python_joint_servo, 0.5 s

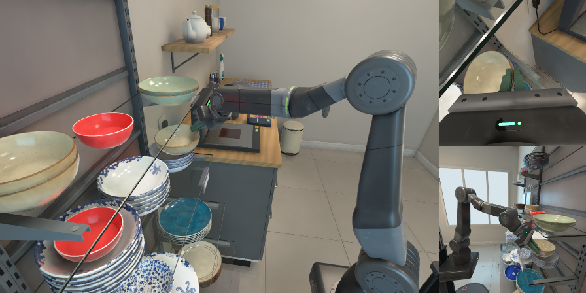R joints 28 25 74 5 34 16, 606 -356 141, 66 -30 -69, -62 -73 -28, 6. Torso joints 473. Camera 409 408 519, 12 -86 -50, -99 -15 2
arm.servo_j([0.493, 0.445, 1.290, 0.085, 0.596, 0.278])
arm.gripper.move(0.006)
torso.move(0.473)

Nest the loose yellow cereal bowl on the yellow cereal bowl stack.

arm.servo_j([0.523, 0.343, 1.353, 0.118, 0.637, 0.226])
arm.gripper.move(0.000)
